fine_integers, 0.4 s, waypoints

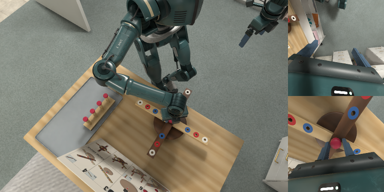R 454 -326 89, 1 0 -100, 41 91 1, 40. L 398 123 312, 0 0 -100, 0 100 0, 110. Base. Camera 606 -571 965, -34 21 -91, 56 83 -2
45410,-32571,8927,6617,30643,74,4022,39783,12344,31204,-18,31411,-7,11000,0,0,0

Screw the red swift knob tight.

45464,-32537,8917,7155,30536,34,2064,39793,12351,31194,-19,31412,-9,11000,-3,17,1
